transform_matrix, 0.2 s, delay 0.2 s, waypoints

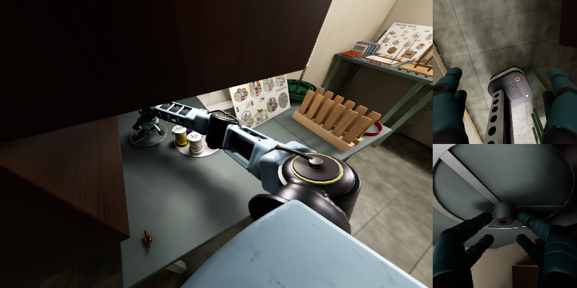R 754 -235 33, 60 9 -79, -15 99 0, 33, tips 18 -24 131, 19 25 131, -19 25 131, -19 -25 131. L 203 498 132, 0 0 -100, 87 -50 0, 112, tips 19 66 131, 19 -66 131, -19 -66 131, -19 66 131. Base. Head -47 46. Camera 107 -58 515, 47 -51 -72, -73 -68 0
right matrix: -0.783 -0.149 0.604 0.754 -0.116 0.989 0.094 -0.235 -0.611 0.004 -0.791 0.033; gripper: 0.033; thumb: 0.018 -0.024 0.131; index: 0.019 0.025 0.131; middle: -0.019 0.025 0.131; ring: -0.019 -0.025 0.131
left matrix: 0.498 0.867 -0.003 0.203 0.867 -0.498 -0.001 0.498 -0.002 -0.002 -1.000 0.132; gripper: 0.112; thumb: 0.019 0.066 0.131; index: 0.019 -0.066 0.131; middle: -0.019 -0.066 0.131; ring: -0.019 0.066 0.131
base: 0.000 0.000 0.000
head: -0.820 0.804

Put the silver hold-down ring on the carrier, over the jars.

right matrix: -0.782 -0.147 0.606 0.755 -0.116 0.989 0.091 -0.236 -0.613 0.001 -0.790 0.029; gripper: 0.024; thumb: 0.018 -0.019 0.131; index: 0.019 0.021 0.131; middle: -0.019 0.022 0.130; ring: -0.019 -0.021 0.131
left matrix: 0.498 0.867 -0.002 0.203 0.867 -0.498 0.000 0.498 -0.001 -0.001 -1.000 0.132
base: 0.000 0.000 -0.001
head: -0.818 0.803
